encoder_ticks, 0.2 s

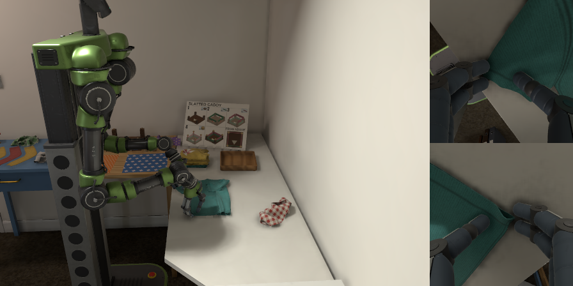R joints -22 -15 113 13 -60 160, 400 -67 18, 0 0 -100, -77 -64 0, 28, tips 0 -23 145, 12 22 147, -12 23 147. L joints -4 -31 124 21 -58 146, 325 169 18, 1 0 -100, 85 -53 1, 28, tips 0 23 146, 12 -22 147, -12 -22 147. Torso joints 641. Base. Camera 427 -1431 914, 5 92 -38, 100 -5 0
1795,1881,3330,2194,1367,3865,28,0,-23,145,12,22,147,-12,23,147,2000,1696,3456,2287,1393,3713,28,0,23,146,12,-22,147,-12,-22,147,641,0,0,2048

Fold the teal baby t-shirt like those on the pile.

1795,1882,3324,2195,1371,3864,29,0,-24,145,12,22,147,-12,23,146,2000,1697,3447,2288,1398,3710,29,0,24,146,12,-22,147,-12,-23,147,640,0,0,2048
